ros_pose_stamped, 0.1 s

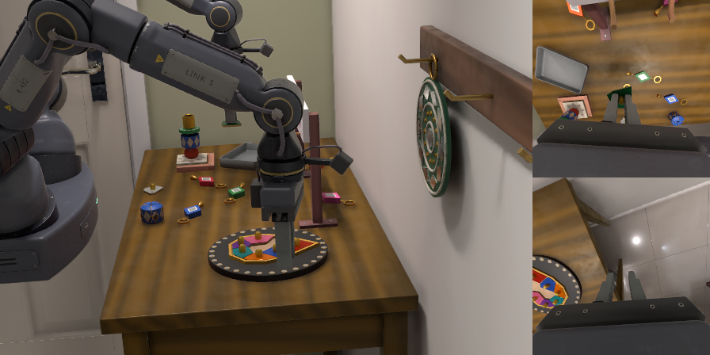R 523 -419 112, 0 0 -100, -22 -98 0, 25. L 462 246 162, 0 0 -100, -19 -98 0, 11. Base. Camera 446 -1550 603, 5 95 -31, 100 -6 -5
right_pose: {position: {x: 0.5231, y: -0.4188, z: 0.1117}, orientation: {x: -0.994, y: 0.112, z: 0.001, w: 0.001}}
right_gripper: {position: 0.0254}
left_pose: {position: {x: 0.4620, y: 0.2461, z: 0.1616}, orientation: {x: -0.995, y: 0.096, z: 0.001, w: 0.001}}
left_gripper: {position: 0.0114}
base: {forward: 0.0000, left: 0.0000, turn_left: 0.000}

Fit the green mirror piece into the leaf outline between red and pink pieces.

right_pose: {position: {x: 0.5234, y: -0.4191, z: 0.1115}, orientation: {x: -0.994, y: 0.113, z: 0.001, w: 0.000}}
left_pose: {position: {x: 0.4716, y: 0.1883, z: 0.1610}, orientation: {x: -0.999, y: 0.039, z: 0.002, w: 0.001}}
left_gripper: {position: 0.0083}
